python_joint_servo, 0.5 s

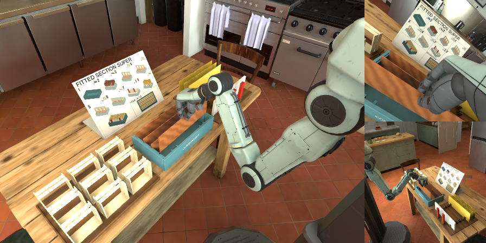R joints -14 9 128 11 -99 -11, 538 176 182, 5 3 -100, 86 51 6, 0, tips 19 45 149, 31 63 150, 8 64 150, -13 51 69. Torso joints 617. Base. Camera -170 447 871, 68 -25 -69, -32 -95 2
arm.servo_j([-0.249, 0.165, 2.242, 0.187, -1.720, -0.193])
arm.gripper.move(0.000)
arm.move_thumb(0.019, 0.045, 0.149)
arm.move_index(0.031, 0.063, 0.150)
arm.move_middle(0.008, 0.064, 0.150)
arm.move_ring(-0.013, 0.051, 0.069)
torso.move(0.617)
base.move(0.000, 0.000, 0.000)

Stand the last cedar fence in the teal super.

arm.servo_j([-0.252, 0.138, 2.242, 0.178, -1.673, -0.187])
arm.move_thumb(0.020, 0.052, 0.147)
arm.move_index(0.030, 0.060, 0.149)
arm.move_middle(0.008, 0.061, 0.149)
